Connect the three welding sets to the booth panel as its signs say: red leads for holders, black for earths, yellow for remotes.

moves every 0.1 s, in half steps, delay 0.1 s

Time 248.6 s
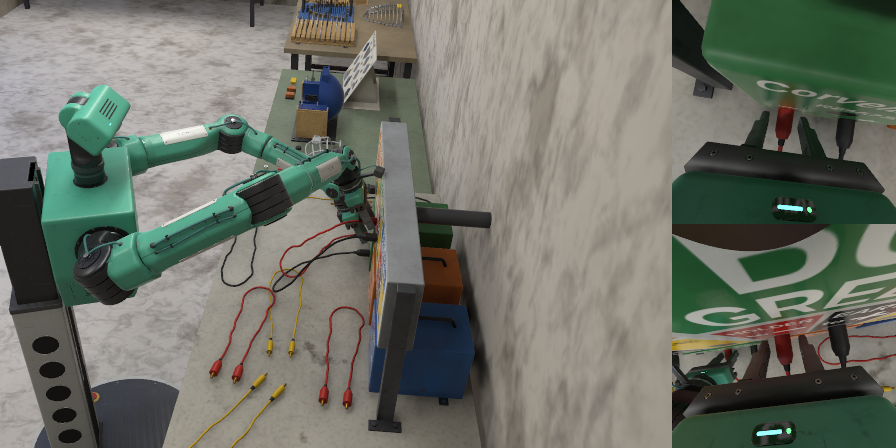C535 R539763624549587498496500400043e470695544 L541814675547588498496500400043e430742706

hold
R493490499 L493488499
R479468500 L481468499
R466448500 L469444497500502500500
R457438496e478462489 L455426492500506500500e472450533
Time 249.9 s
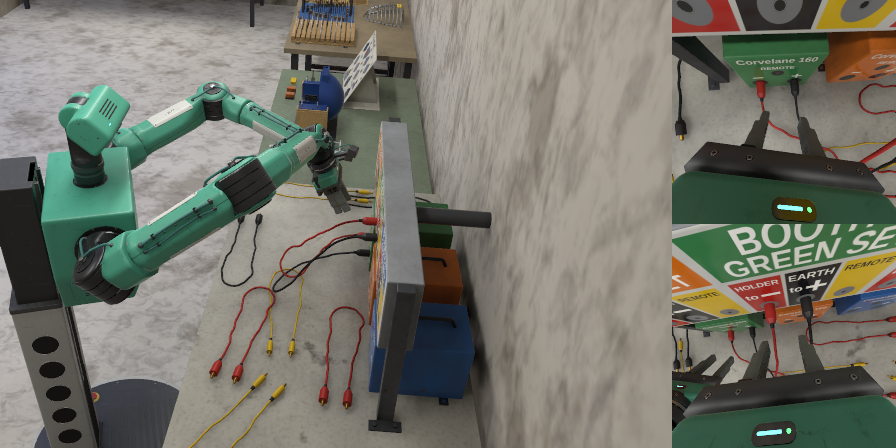C535 R519747617549587498497500400043e461680530 L517775662545588485466501406043e413719721

R466516466501500502500e495492466 L449426443500530500500e484474504
R469518467 L452430444500528500500e488476502
R474516469 L457440450499526498500e491480500
R480514475 L466452462499520498500
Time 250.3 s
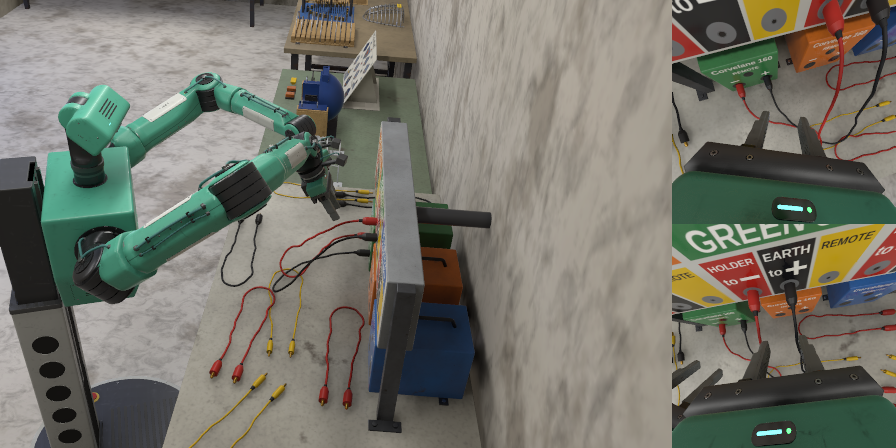C535 R513749611549587499497500400043e460679525 L507761652542588477449502414043e410715722

R485508485 L478470476498512501500
L490488490498506501500
R496502497
hold
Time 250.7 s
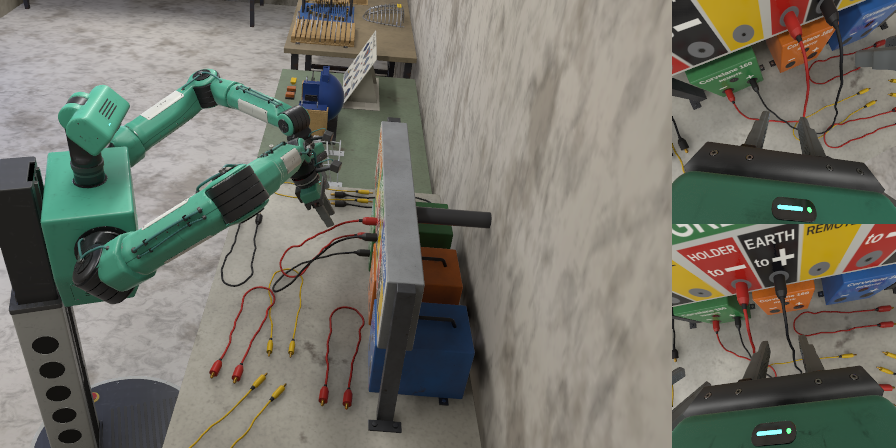C535 R510751607549587499497500400043e459678521 L502754647540587472440502420043e409713722

hold
B499497496
B498490483
B496480466
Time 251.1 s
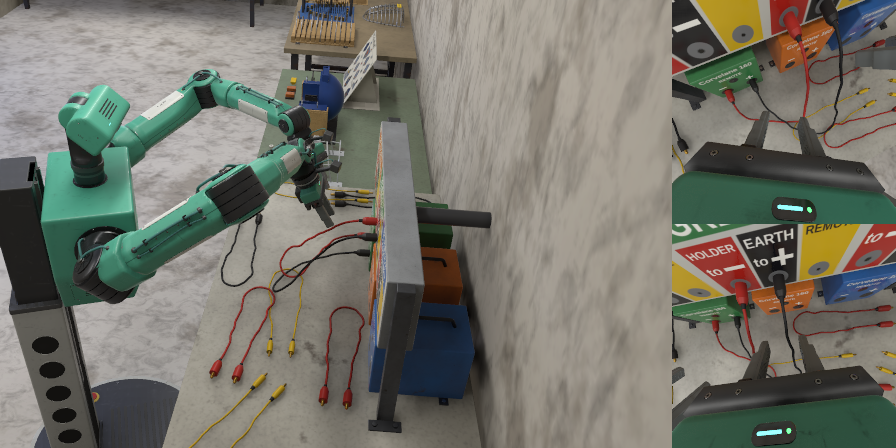C535 R510751607548587498496500400043e459678520 L503754646540587471440501420043e410713721

B493470450
L500500487 B491463440
B490460434
B490462435
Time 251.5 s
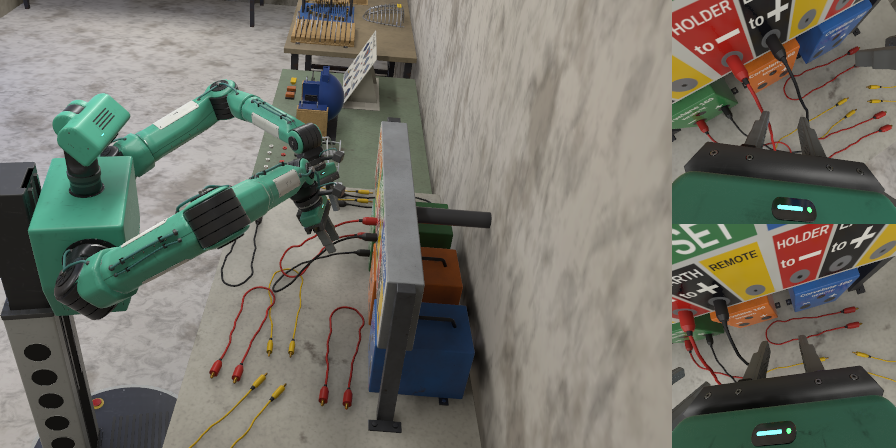C535 R512752566548587491481500402043e446678485 L511754606535587466428501431043e434713692

B491466440
B493473453
B496481468
hold
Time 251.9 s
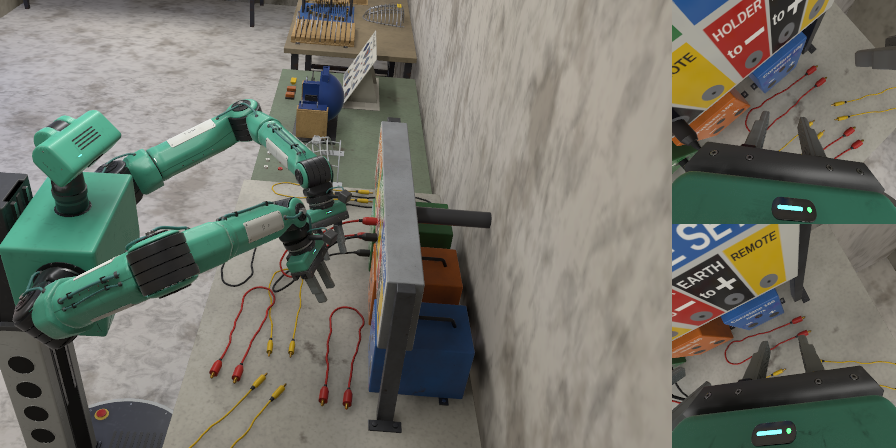C535 R507751526546588484465501406043e431678460 L512754566529587461418502443043e449713666

hold
hold
hold
R497500495
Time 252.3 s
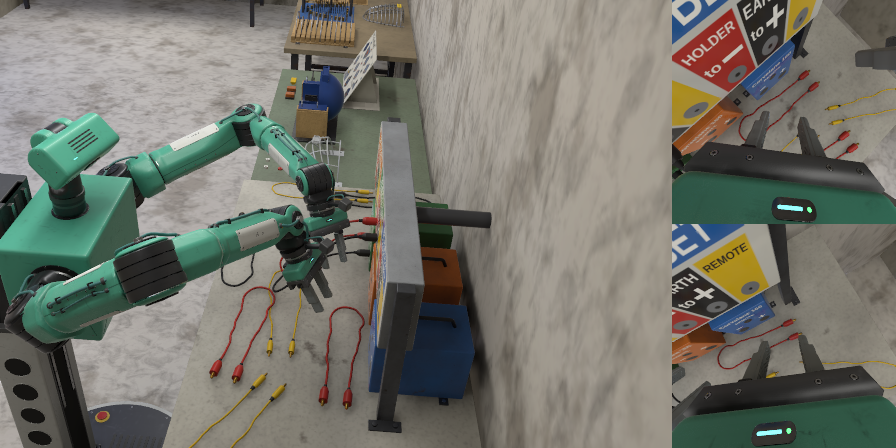C535 R507751525545587483464500407043e431678459 L513754564529587460417501444043e449713665

hold
hold
hold
hold
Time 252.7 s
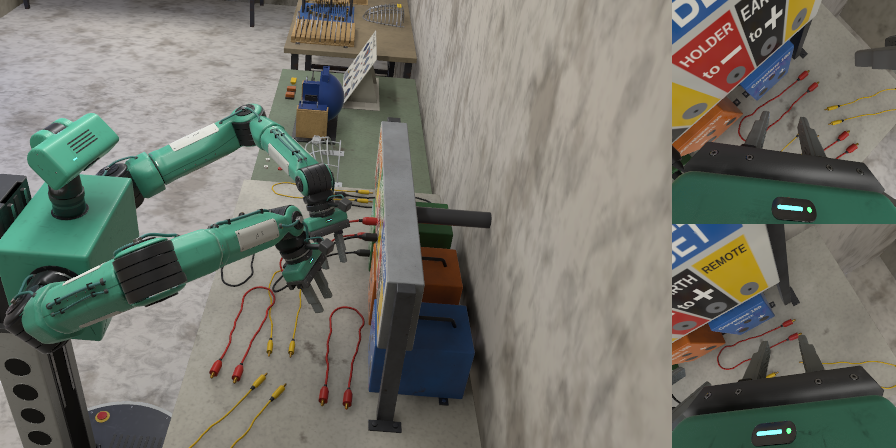C535 R507751524545587483464500407043e431678459 L512754564529587460417501444043e449713665

hold
R501508490500498500500 L497520481500508500500
R506516481500496500500 L497540461500516500500
R512524471500494500500 L496560443500524500500
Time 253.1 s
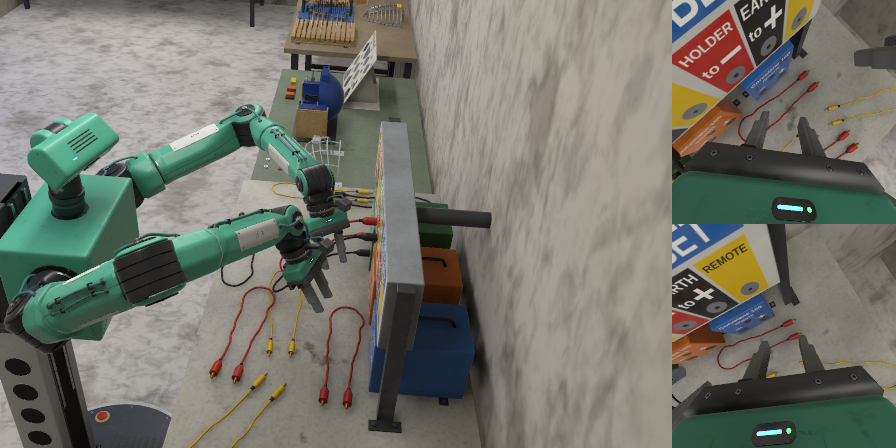C535 R507752523545587483465500406043e431679457 L512757561527587459415501447043e451715663

R513528466499492498500 L497568431499530498500
R512530464499492498500 L494576426497534499500e537548446
R513530461499492498500 L493580424498534501500e536548440
R515530460500492500500e504532461 L493580424500534500500e532552437
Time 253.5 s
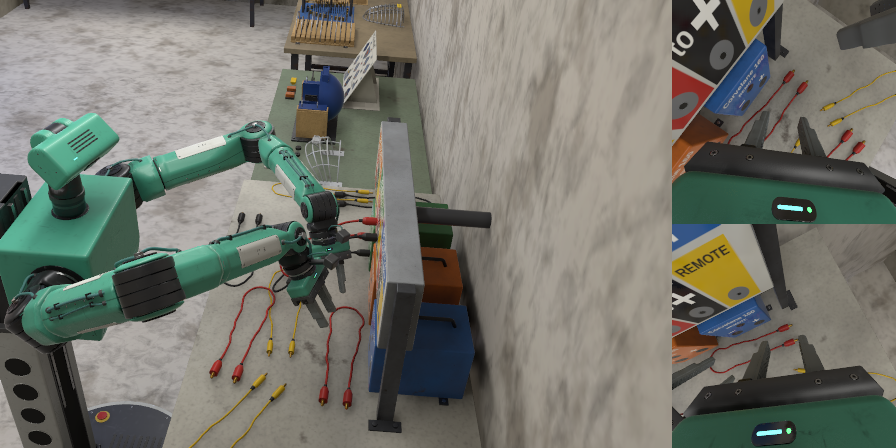C535 R510757517547587485470500405043e431682453 L512769549519587454407501464043e457722655

R514530463500492500500e508546457 L493578424499534498500e530558434
R516530462501492497500 L493580424497534499500e526560434
R516530462501494497500 L494578426498534501500
R514528463500496500500 L493574429500532500500
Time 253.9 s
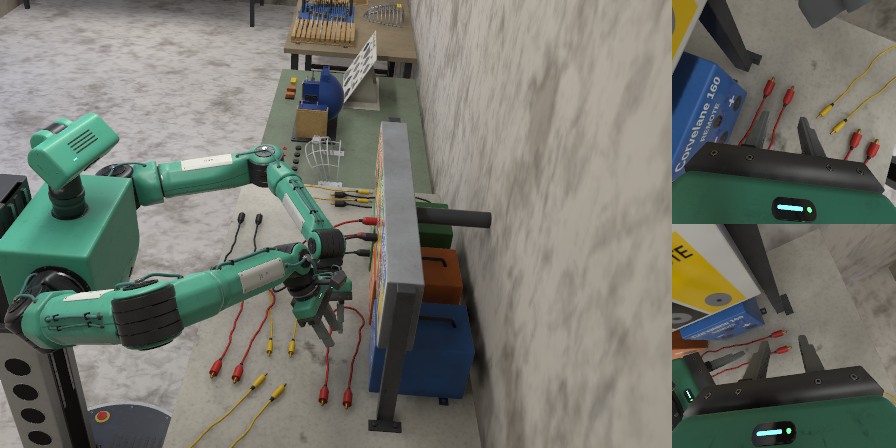C535 R514764507548587489476501403043e432691443 L511788530505586450400501492043e464737638

R513528466500496500500 L492570434500530500500
R511522474 L494558447499524498500
R506516481e503526480 L495544462499518498500
R501508490 L497522481
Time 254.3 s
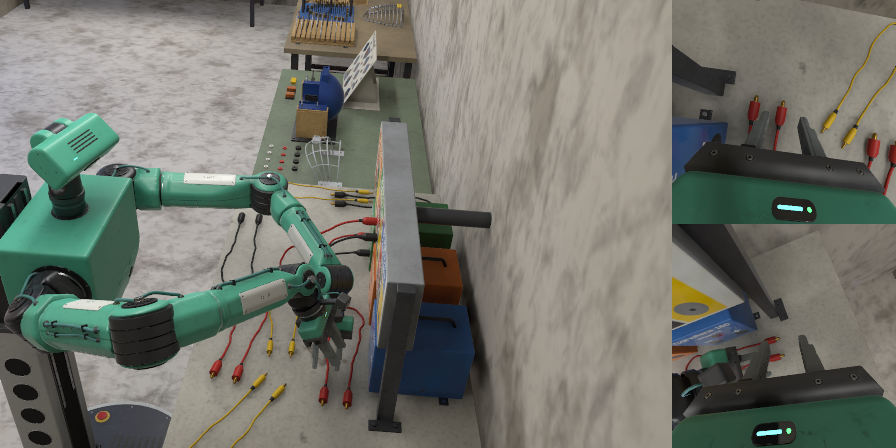C535 R517770501548587490478501402043e432696438 L510802517494586450401501512043e466748624

L499508494500502500500
hold
hold
hold
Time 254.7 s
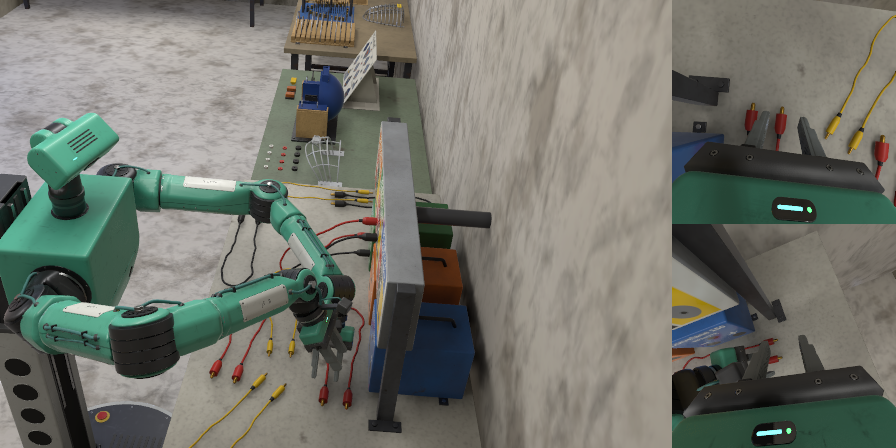C535 R517770500549587490478501402043e432697437 L510804516493586450401501515043e466748623

hold
L499522503
L497544504500498500500e499520498
L496560502500496500500e498528496
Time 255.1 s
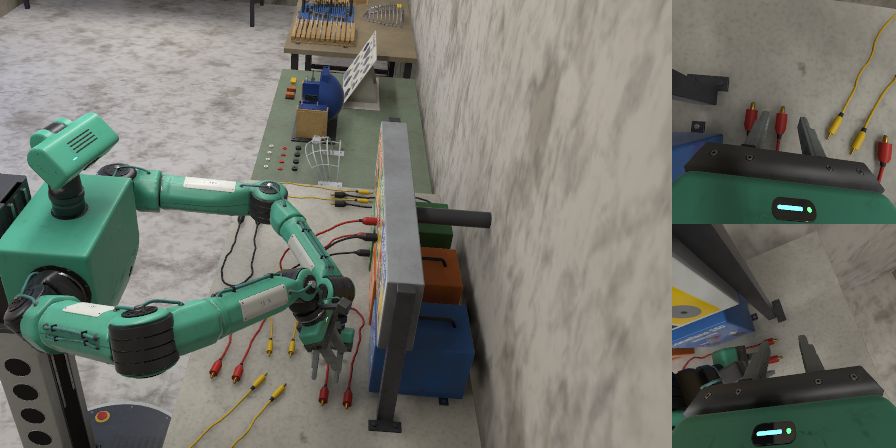C535 R517770500549587490478501402043e432697437 L510807516493586450401501515043e466749623

L498562501499496498500e499530494
L498556501
L496546502500498500500
L496532502
